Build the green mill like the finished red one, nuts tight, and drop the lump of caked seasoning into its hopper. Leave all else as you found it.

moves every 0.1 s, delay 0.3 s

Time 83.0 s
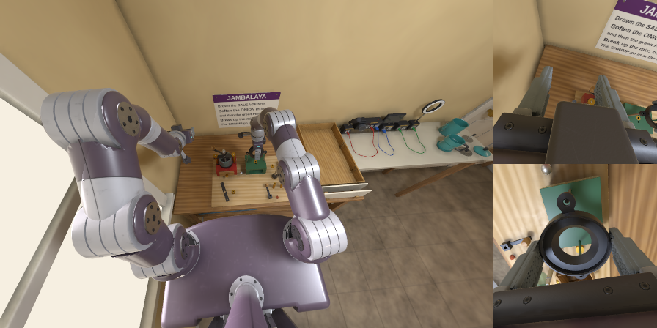C559 R518701391501600500492500600087e529597341 L434640375487558581599500516060e447546293

hold
hold
hold
R501502499
R501506499
R501513499
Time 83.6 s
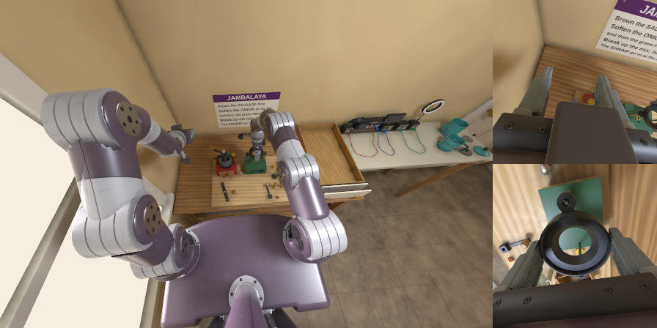C559 R518703391501600500492500600087e529598341 L434640375487558581599500516060e447546293

R500519499
R500524498
R500524499
R501524499
R501523498
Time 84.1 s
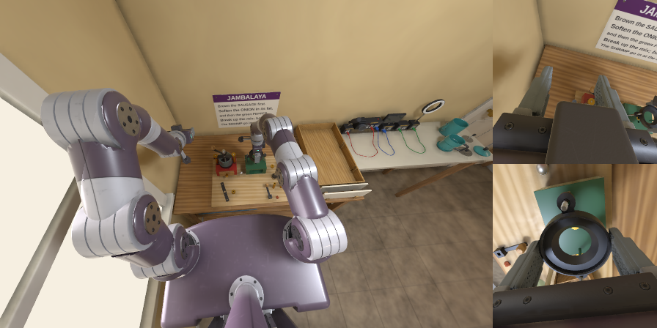C559 R518712391501600500492500600087e529606342 L434640375487558581599500516060e447546293

R500519498
R500514499
R500508499
hold
R500499499
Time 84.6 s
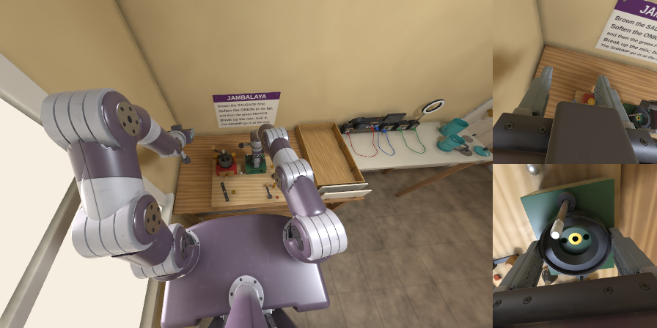C559 R518724391501600500492500600087e529618342 L434640375487558581599500516060e447546293

hold
hold
R501500499500500500510
hold
hold
hold
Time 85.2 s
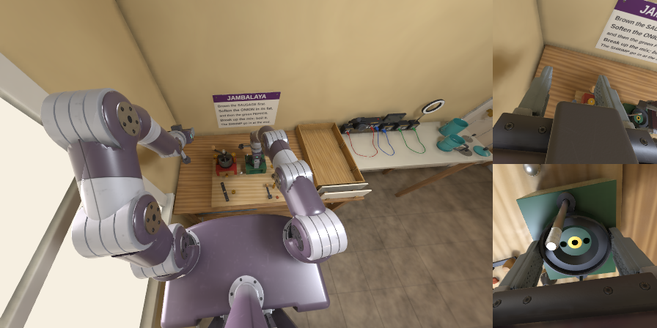C559 R518725391501600500492500600094e529619342 L434640375487558581599500516060e447546293

R500495498
R500489498
R500479498
R501467499
R502461495501501501489
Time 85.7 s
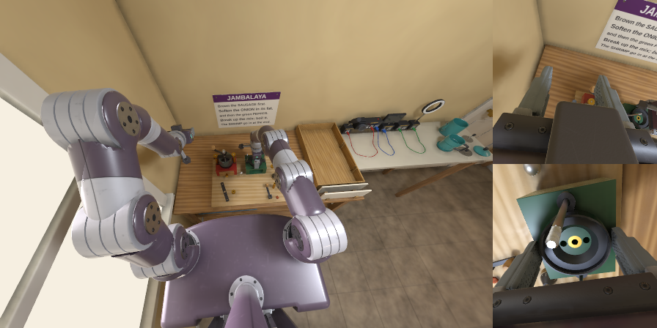C559 R518723391501600500492500600094e529617342 L434640375487558581599500516060e447546293

R503461489501502503500
R505469480502504507487
R508481470503506510500
R510490463504508512490
R512495462504509513500
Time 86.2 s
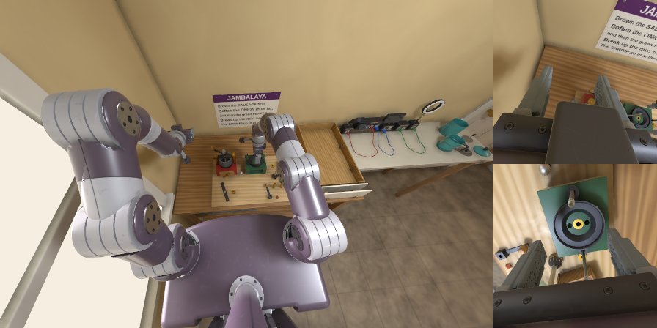C559 R519706387496600503495497600073e531596341 L434640375487558581599500516060e448546293

R516497463504509513490
R521498463504509514500
R526499465504509515492
R530502469504509515500
R533507472502509514495
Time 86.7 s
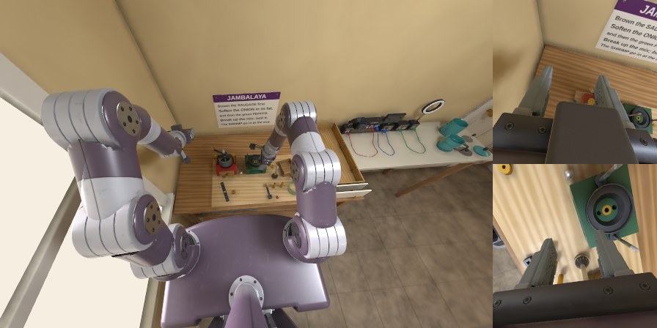C559 R527703368474596513513490599053e543584333 L434640375487558581599500516060e447546293

R535514478500509513500
R536521484499509511500
R536527488498509508500
R536530490497509505500
R535530491496509503500
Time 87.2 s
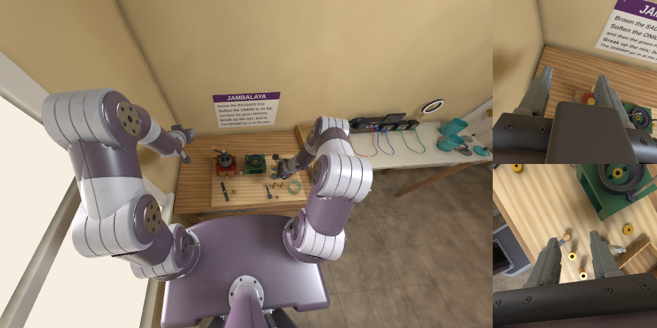C559 R544708357455586523531491595040e565592326 L434640375487558581599500516060e447546294

R530525493497507502500
R522518495497505501500
R513511497498503500500
R505504498
hold
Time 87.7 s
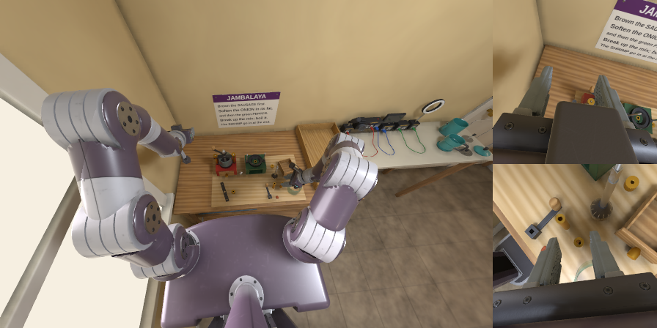C559 R561722352451584524544499590040e580607324 L434640375487558581599500516060e447546294

hold
R499499499
hold
hold
hold
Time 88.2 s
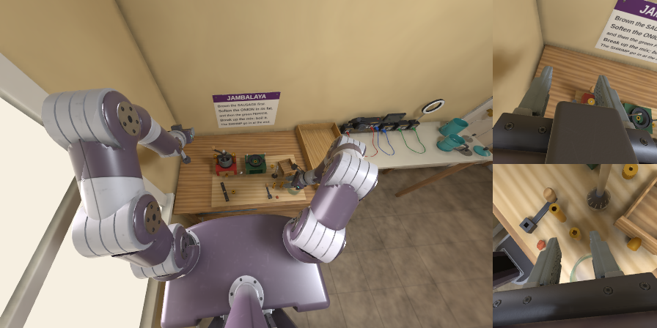C559 R562724352452584524545500589040e582608324 L434640375487558581599500516060e447546294

R499499499
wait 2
R497503500
R495508502
R492515504
R489519504500501500500
R489518504
R491515503
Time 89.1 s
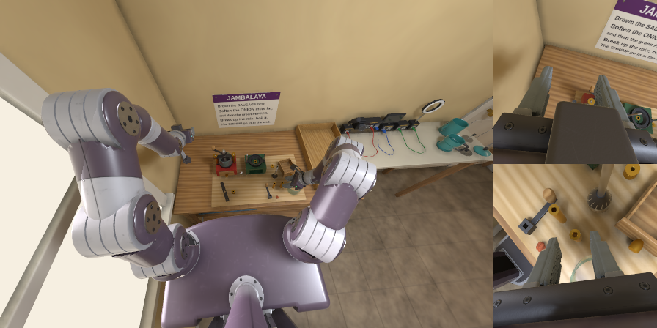C559 R561726353452584524545500589040e580612325 L434640375487558581599500516060e447546294

R494510502
R497505500
R499502500
hold
hold
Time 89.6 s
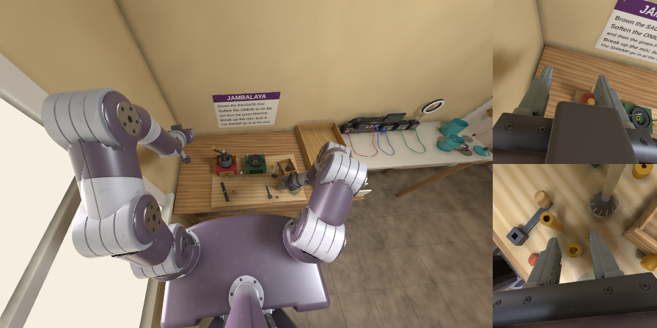C559 R556735355452584524546500589040e577619326 L434640375487558581599500516060e447546294

R499499499500500500466
hold
hold
hold
hold
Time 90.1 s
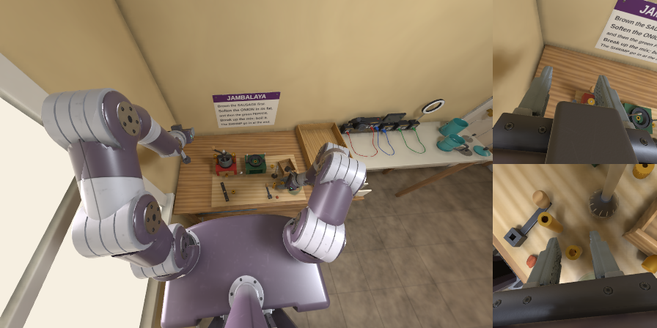C559 R556735355452584524546500589016e577619326 L434640375487558581599500516060e447546294

hold
R500496499
R500492499
R500485499
R500479499
R499474500
R497471502
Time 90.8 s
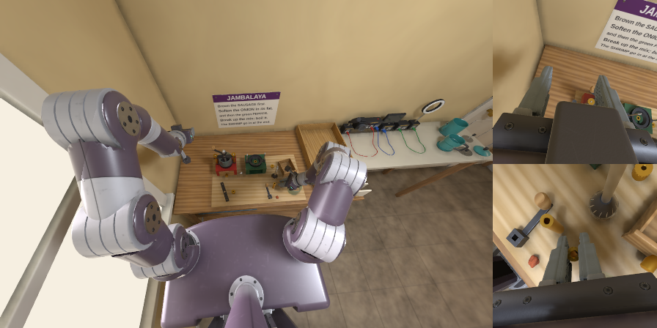C559 R556732355452584525546500589015e577616326 L434640375487558581599500516060e447546294

R495466506500501500500
R492461510
R489456515500501500500
R487454518500502501500
R486454518500502501500
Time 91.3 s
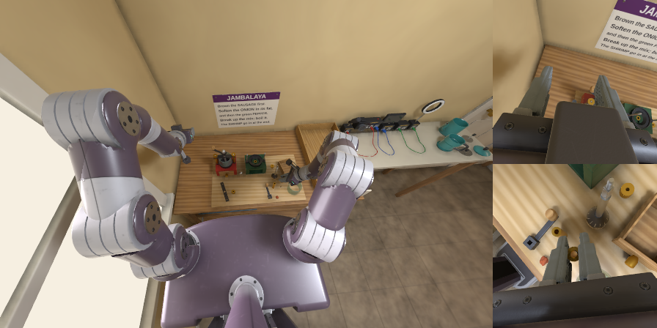C559 R555716358453585525547500588015e574601326 L434640375487558581599500516060e447546294

R486453519500502500500
R485459522500502500500
R482467525500502501500
R478477532500502501500
R476487536500502500500
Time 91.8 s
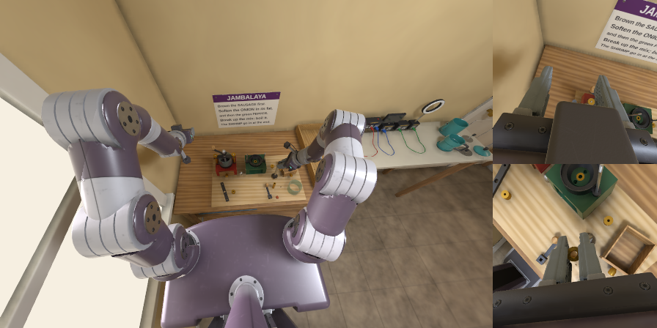C559 R548693369455585527551500586015e566581326 L434640375487558581599500516060e447546294

R476496536500502500500
R478502533501502500500
R484506524501502500500
R490507514
R496506506
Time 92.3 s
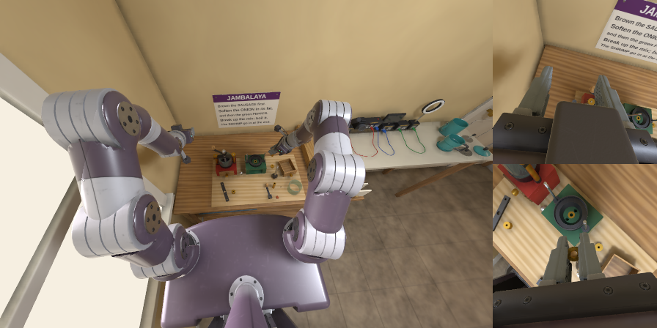C559 R536687387455585528554501584015e556581332 L434640375487558581599500516060e447546293

R499505500
hold
R500501499
hold
R500499499
